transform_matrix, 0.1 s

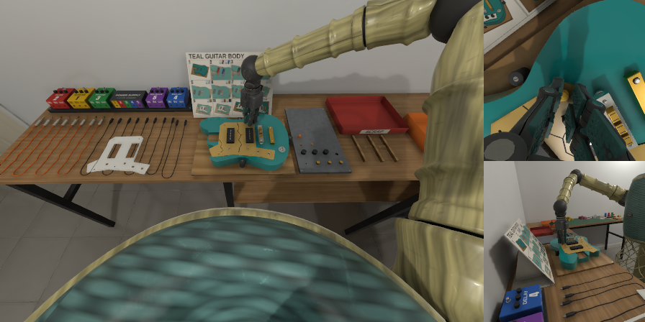R 734 41 93, 0 0 -100, -66 -75 0, 15. Base. Head 7 55. Camera 122 8 635, 57 7 -82, 12 -99 0
matrix: 0.749 -0.663 0.001 0.734 -0.663 -0.749 -0.002 0.041 0.002 0.001 -1.000 0.093; gripper: 0.015
base: 0.000 0.000 0.000
head: 0.119 0.960

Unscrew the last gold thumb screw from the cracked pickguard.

matrix: 0.372 -0.928 0.000 0.734 -0.928 -0.372 -0.002 0.041 0.002 0.000 -1.000 0.092; gripper: 0.014
head: 0.119 0.959
